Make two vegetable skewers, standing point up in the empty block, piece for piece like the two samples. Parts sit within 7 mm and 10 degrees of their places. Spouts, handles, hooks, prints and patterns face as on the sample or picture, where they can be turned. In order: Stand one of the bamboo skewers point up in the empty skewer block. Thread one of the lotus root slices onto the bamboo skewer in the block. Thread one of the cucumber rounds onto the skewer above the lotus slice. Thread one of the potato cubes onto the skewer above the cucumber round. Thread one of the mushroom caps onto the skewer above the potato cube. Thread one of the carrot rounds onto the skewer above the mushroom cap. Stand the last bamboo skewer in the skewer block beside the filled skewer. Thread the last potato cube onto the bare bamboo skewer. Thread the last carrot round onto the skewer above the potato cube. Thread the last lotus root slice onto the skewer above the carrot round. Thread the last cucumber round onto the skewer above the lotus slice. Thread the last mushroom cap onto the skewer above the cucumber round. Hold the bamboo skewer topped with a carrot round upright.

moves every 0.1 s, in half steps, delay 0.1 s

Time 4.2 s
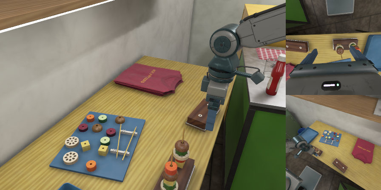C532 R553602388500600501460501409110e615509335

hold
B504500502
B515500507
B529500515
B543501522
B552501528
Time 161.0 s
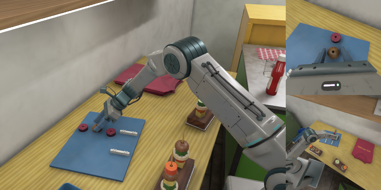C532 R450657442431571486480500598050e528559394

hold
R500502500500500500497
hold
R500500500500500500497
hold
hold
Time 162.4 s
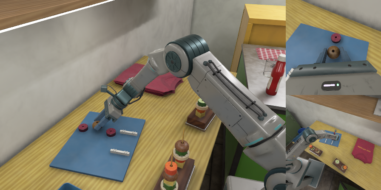C532 R453650442430570488483500598043e532551392

R591454499500518500500
R601462501499520498500
R602464500499518498500
R601464499500518500500
R601462501500520500500
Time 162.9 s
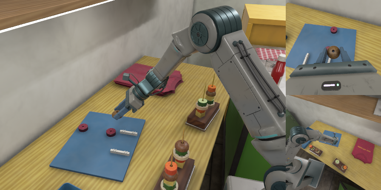C532 R476639442429570498498500600043e545536387

R601462501499520498500
R602464500499520498500
R602464500500518500500
R602462500500518500500
R599462500500520500500
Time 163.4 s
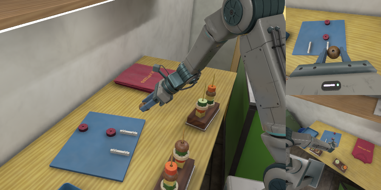C532 R504629442430570512517500599043e560522377

R599464500499520498500
R602464500499520498500
R603462502500520500500
R602462500500518500500
R601462501500518500500
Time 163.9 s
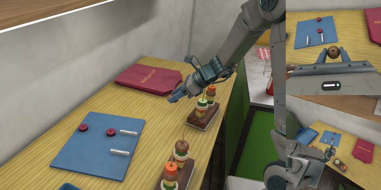C532 R532618442434570525535500594043e572513366

R601464501500520500500
R601464501499520498500
R595464501499518498500
R587468500500516500500
R562478500500512500500
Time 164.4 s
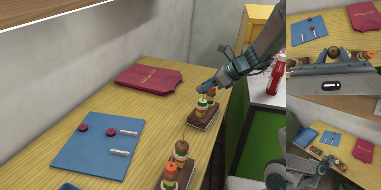C532 R559608442439571536552500586043e580509355

R540486501500508500500
R517494501
hold
hold
hold
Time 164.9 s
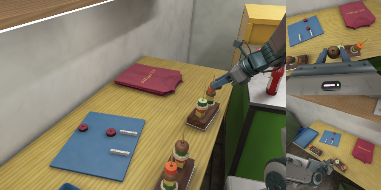C532 R569604442442570540557500582043e583508353

R500500500
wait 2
R496500514
R492502528
R486506548
R482506562
R484506555
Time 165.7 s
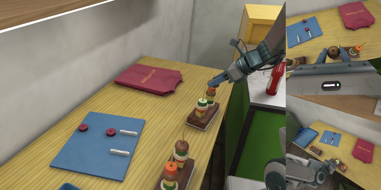C532 R567605449441570540557500582043e580511361

R490504537
R494506518
R498512507
R497516503
R497520503
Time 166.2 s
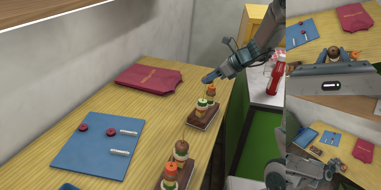C532 R565608457442571540557500582043e579513366

R497524500
R500526497
R502516499
hold
hold
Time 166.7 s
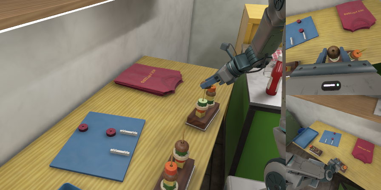C532 R565613457441570540557500582043e579514369

hold
R500500500500502500511
hold
hold
hold
R500496500501500502500
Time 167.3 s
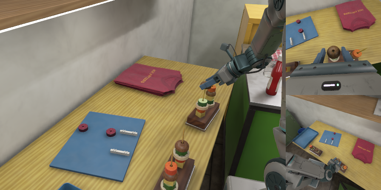C532 R565613457442570541558500582054e579514369

R500490500505502503500
R501480502509504508500
R500468503514508517500
R498464504518510521500
R497468503522512523500
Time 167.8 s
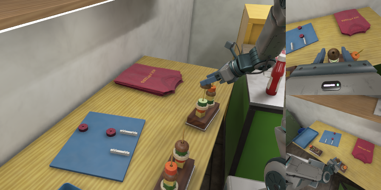C532 R565608457438561549561499579054e580513367

R495476504523512525463
R497488505523512525500
R500498506521514524500
R498500504521514524500
R498500504523512525500
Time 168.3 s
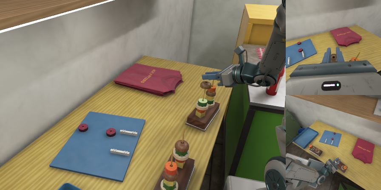C532 R564603458434531568571498570017e582514370

R498498504523512525500
R498510504521512522500
R498530501517508517500
R498552501509506511500
R498570501504502505500
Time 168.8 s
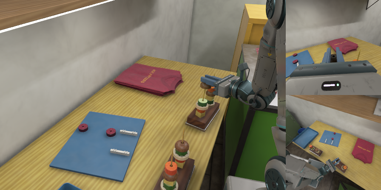C532 R563609459437507577578500563017e582524385

R497578500
R497576500
R497562500
R499542498
R499524498
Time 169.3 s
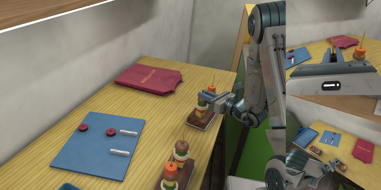C532 R563625459437505577577500563017e583537400

hold
hold
R498516501495500497500
hold
R498508501
R499496498
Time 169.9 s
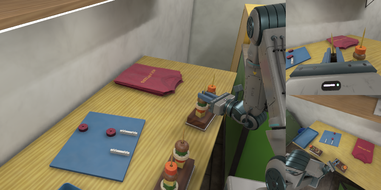C532 R563625459437505578578500563017e583537400

R499488498496500498483
hold
hold
hold
R500498500502494499500
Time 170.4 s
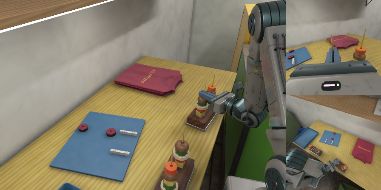C532 R563624459437507578578501563003e582535398

R499498498502486499500
R496498498500478500500
R496498498500472500500
R496500495502468499500
R498502494500470500500
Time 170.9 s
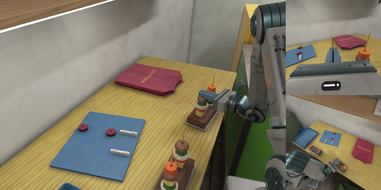C532 R562624458424507565565500576003e584536399

R497500497500476500500
R497500497502484499500
R499500498502490499500
hold
R500498500
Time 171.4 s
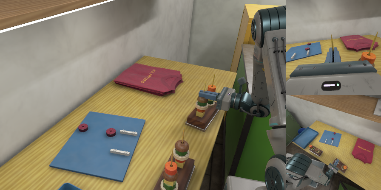C532 R561624458414507550551500586003e587539402

hold
hold
R500500500500500500537
hold
hold
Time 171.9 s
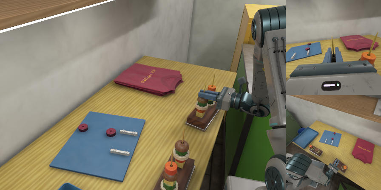C532 R561624458414507551551500586027e587539402

hold
R502500499
R510498494
R524498485
R548496473
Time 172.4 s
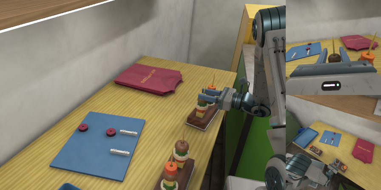C532 R564624456414507551551500586040e588539401

R570494465500500500508
R578490478495504491500
R578490502486506480509
R566488520484508475500
R556490526484508475503
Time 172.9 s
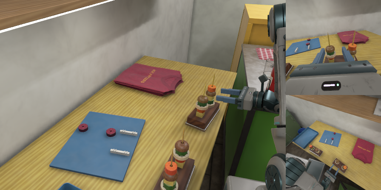C532 R582622452417519553554500584057e594535398

R539494522486506480500
R524496516491504486500
R512498508
hold
hold
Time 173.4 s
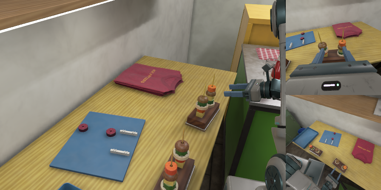C532 R590620457423534554557500582060e592531393

hold
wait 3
R498500510500502500496
R495502522500502500482
R490506540500504500500
R485508557500506500468
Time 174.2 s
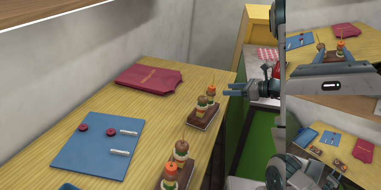C532 R589620460423534555558500581060e592531394

R477506566500506500500
R472504566500506500483
R464504554
R463502539
R469500526
